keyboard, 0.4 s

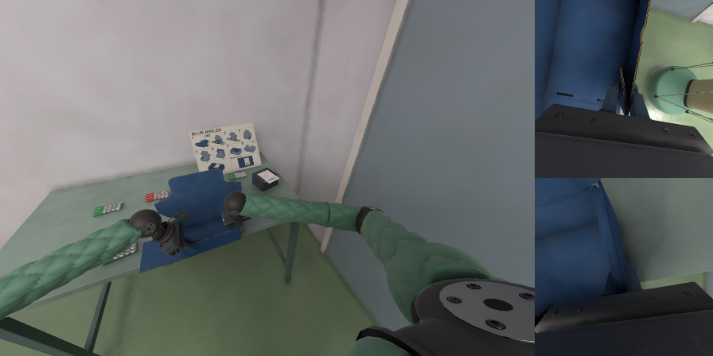R -140 657 543, -13 94 30, 92 0 40, 9. L -290 627 410, 44 88 19, 39 0 -92, 19. Base. Camera 1527, 0 58 81, 100 0 0

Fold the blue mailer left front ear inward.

R> x2 L> f1 s1 x9
